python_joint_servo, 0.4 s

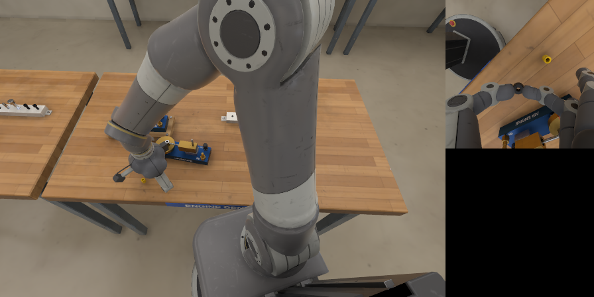R joints -7 17 37 130 -28 44 19, 362 255 47, 0 0 -100, 91 42 0, 11, tips 0 -20 158, 30 102 173, 0 14 160, -30 102 173. Torso joints 745. Base. Camera 7 137 720, 51 -15 -85, -28 -96 0
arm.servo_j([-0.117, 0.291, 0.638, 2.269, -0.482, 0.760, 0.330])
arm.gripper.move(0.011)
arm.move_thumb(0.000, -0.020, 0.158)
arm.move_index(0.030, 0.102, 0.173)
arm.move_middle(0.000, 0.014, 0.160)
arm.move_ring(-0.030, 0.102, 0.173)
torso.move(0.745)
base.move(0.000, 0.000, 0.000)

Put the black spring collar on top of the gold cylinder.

arm.servo_j([-0.030, 0.187, 0.602, 2.231, -0.393, 0.890, 0.333])
arm.gripper.move(0.000)
arm.move_thumb(0.000, -0.017, 0.156)
arm.move_middle(0.000, 0.010, 0.158)
arm.move_ring(-0.030, 0.101, 0.174)
